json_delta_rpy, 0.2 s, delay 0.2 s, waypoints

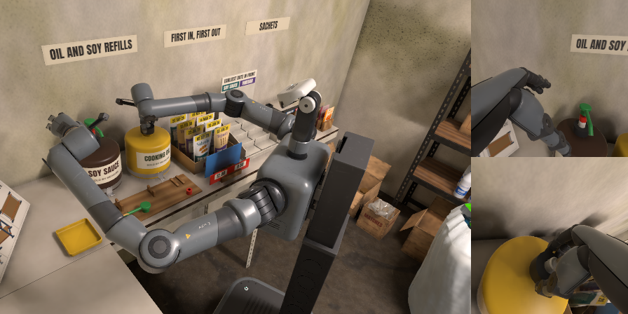R 696 -67 209, 1 0 -100, 40 -92 0, 50, tips 17 13 124, 26 79 125, 6 79 125, -13 42 57. L 688 276 364, 37 -67 -65, -92 -17 -35, 96, tips 17 13 122, 29 -106 123, 6 -107 125, -18 -107 121. Base. Camera -117 908 957, 31 -76 -57, -89 -45 11

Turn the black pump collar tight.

{"right": {"position": {"x": 1.1, "y": -0.8, "z": 0.3}, "rotation": {"roll": -0.1, "pitch": 0.0, "yaw": 12.1}, "grip": 0.56, "thumb": {"thumb_x": 0.3, "thumb_y": -2.5, "thumb_z": -0.1}, "index": {"index_x": 0.1, "index_y": 2.5, "index_z": -0.2}, "middle": {"middle_x": 0.0, "middle_y": 2.4, "middle_z": 0.0}, "ring": {"ring_x": 0.0, "ring_y": -1.0, "ring_z": 0.0}}, "left": {"position": {"x": -0.8, "y": -0.3, "z": 0.0}, "rotation": {"roll": -0.2, "pitch": 0.0, "yaw": 0.3}}, "base": {"forward": 0.2, "left": 0.0, "turn_left": 0.0}}
